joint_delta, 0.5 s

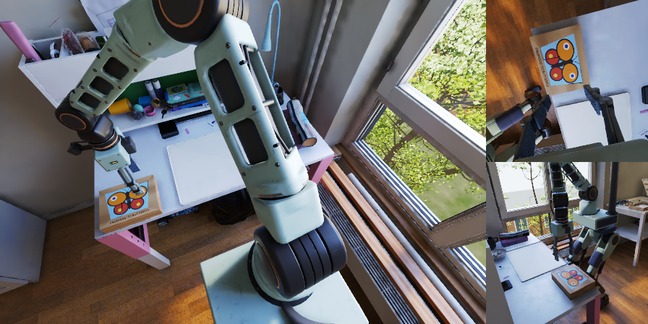R joints -3 43 45 102 -38 51 -26, 431 293 146, 0 0 -100, 100 4 0, 80. Torso joints 283. Base. Head -22 55. Camera -13 108 727, 53 -21 -82, -37 -93 0

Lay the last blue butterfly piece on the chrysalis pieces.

R532448528541532509489521
